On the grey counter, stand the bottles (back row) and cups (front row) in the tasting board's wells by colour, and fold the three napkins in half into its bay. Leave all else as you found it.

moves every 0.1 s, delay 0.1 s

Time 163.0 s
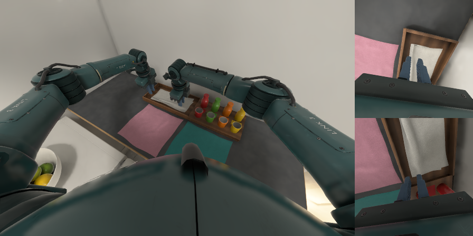C551 R507615362509598515549482585016e558552304 L464615387509598516549482585015e424549313 E506552

R500500500 L500500499
hold
hold
R498499496500500501534 L498500496499500501535
R495499492499500501500 L495499492
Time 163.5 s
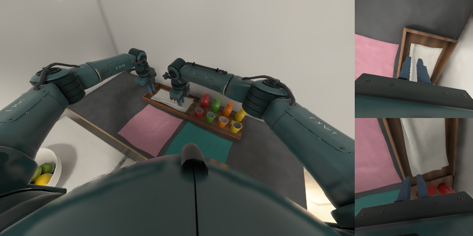C551 R507615362509598515549483585016e558552304 L464614387509598516549482585015e424549313 E506552

R493498486498500501500 L492498486498500501500
R489497481497500502500 L489498482497500502500
R487497476497500502500 L487497477496500502500
R485498473496500502500 L485497473496500502500
R484499471496500502500 L483499470495499503500
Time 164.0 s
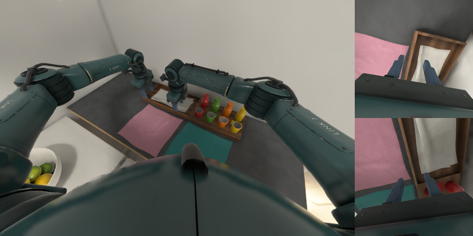C551 R503613354506599511549487586050e560553304 L460614379506599511550487586050e416548310 E506552

R484500470496500502500e503502499 L483501470495500503500
R484502470496500502500 L484504471496500502500
R484505471496500502500 L484506471497500502500
R483508471497500502500 L484508471497500502500
R484509472497500502500 L484508472497500501500
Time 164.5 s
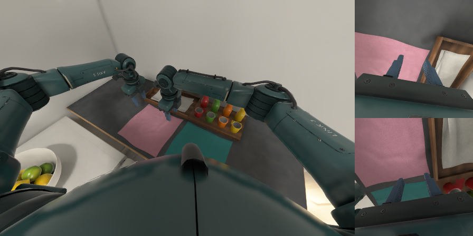C551 R494614338503600504550495587050e560555303 L451614363502600505550495587050e403547304 E506552

R487508476 L487508475497500501500
R489507480498500501500 L489507479497500501500
R491505485498500501500 L492506485
R494503489 L494504490
R497502494 L497502494499500501500
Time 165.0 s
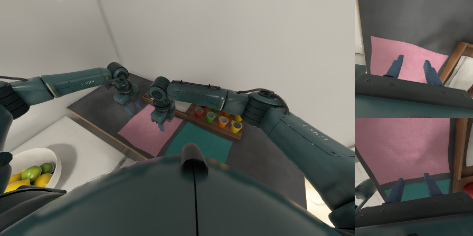C551 R488618326500600501550499587050e559560302 L445618351500600500550500587050e395548297 E506552

hold
hold
L500500501
hold
hold
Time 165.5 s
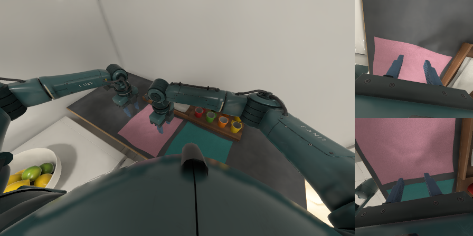C551 R487618325500600500550500587050e558560302 L444618350499600500550501587050e394548297 E506552

R501502500 L500502500
R501506499 L500506500
R502510498 L501510501500500499500
R502512498 L501513501
R503516498 L501516501
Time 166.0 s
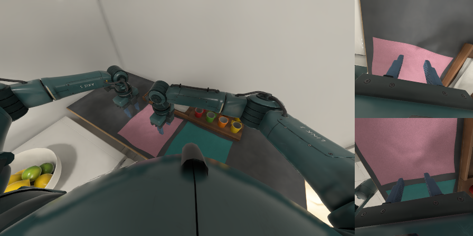C551 R487621324500600500550500587050e559561301 L444621350500600500550501587050e394549297 E506552

R503519497 L501518500501500500500
R503518498500501500500e502505498 L501517501
R502514499 L501514500
R501511500 L500511500
R500508500 L500508500
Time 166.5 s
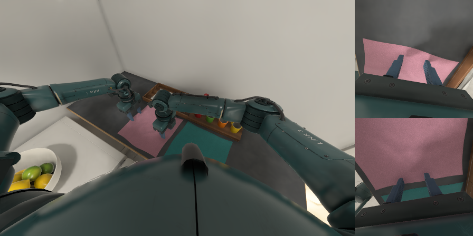C551 R489629323500600500551500586050e560565300 L444629350500600500550500587050e396553297 E506552

R499504500
hold
L500500500
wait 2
R500501500 L500502500
R500502500 L500503500
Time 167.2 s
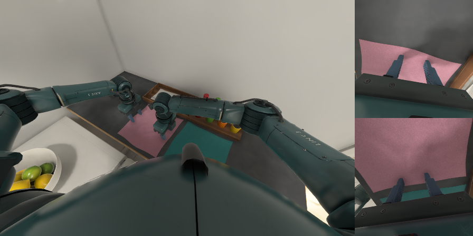C551 R489631323500600500551500586050e559566300 L444631350500600500550500587050e396553297 E506552

R500503500 L500504500
R500504500 L500504500
R500504500 L500504500
R500503500 L500503500
R500503500 L500504500
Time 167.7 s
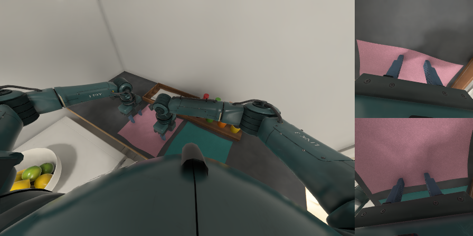C551 R489633323500600500551500586050e559566299 L444633350500600500550500587050e397554297 E506552

R500504500
hold
hold
hold
R500503500499500500500 L500504500499500500500
hold
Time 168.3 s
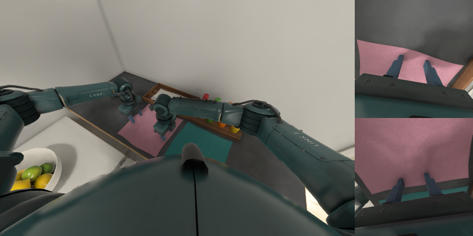C551 R489633324500600500550500586050e559567300 L444633350500600500550500587050e397554298 E506552

L500503500
hold
hold
L500504500
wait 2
R500503500499500501497 L500503500499500500497
L500504500499500500496
R500503499499500500497
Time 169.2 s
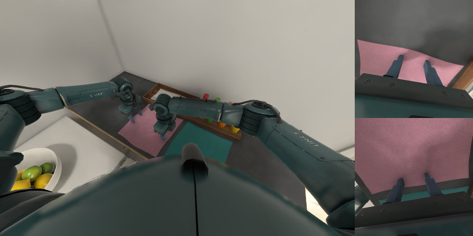C551 R489633324500600499550501586048e559567300 L444633351500600499550501587048e397554298 E506552

R500504499500500500500 L499504499500500500497
R499503499499500500497
L499503499499500500497
R500503499499500501497
L500504500500500500497
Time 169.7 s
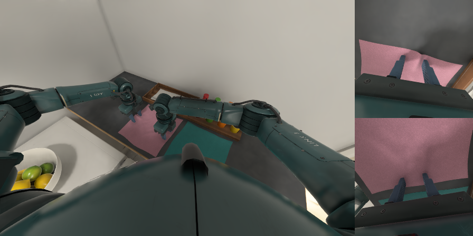C551 R489633324500600499550501586042e559567300 L444633351500600499550501587041e397554298 E506552

R499504498500500500497
L499504499499500500497
R499503499499500500497
L500504500500500500497
R500503500499500500497
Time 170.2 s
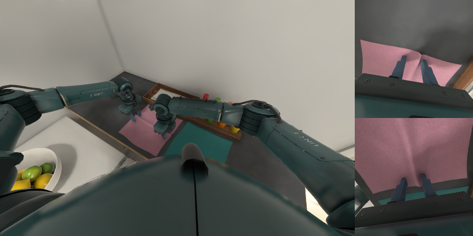C551 R489633324500600499550501586035e559567299 L444633351500600499550501587036e397554298 E506552

L499504499499500500497
R500504499500500501497
L499504500500500500497
R500503499499500500497
L499504499499500500497
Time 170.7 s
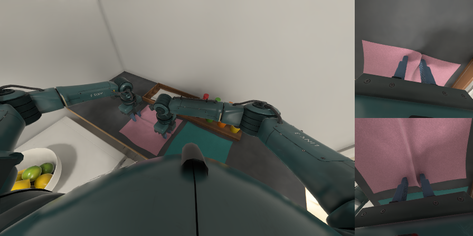C551 R489633324499600500550501586030e559567299 L444633351500600499550501586030e397554298 E506552

R500503499499500500497
R500504499 L500504500500500500497
R500504499500500500497
R500503499 L499504499500500500497
R500503499499500500497 L499504499499500500500
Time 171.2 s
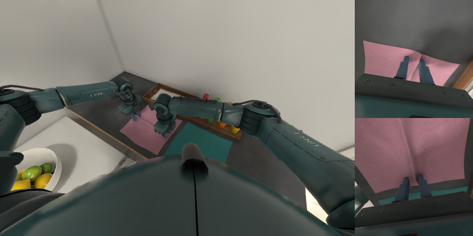C551 R489633324500600500550501587023e559567299 L444633351500600499550501587025e397554298 E506552

L500504500499500500497
R500504500499500500497
L499503499500500500497
R500503499500500500497 L499504499
L499504499499500500497
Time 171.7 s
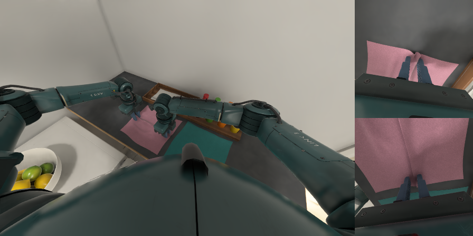C551 R489633324500600499550501587018e559567299 L444633351500600499550501587018e397554298 E506552

R500504500500500500497
L499504500500500500497
hold
R501503500 L499504500499500500497
hold
